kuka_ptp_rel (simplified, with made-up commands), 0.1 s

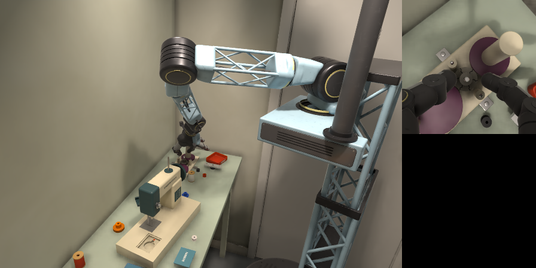R joints -50 81 -46 116 143 28 12, 695 2 95, 44 -25 -86, -40 -92 7, 32, tips 0 -29 176, 30 123 159, 0 26 178, -30 124 157. Torso joints 765. Camera -188 999 817, 56 -72 -42, -78 -63 3

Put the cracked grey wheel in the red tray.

PTP_REL {A1 0.10, A2 0.81, A3 0.22, A4 -0.65, A5 0.45, A6 0.00, A7 0.10}
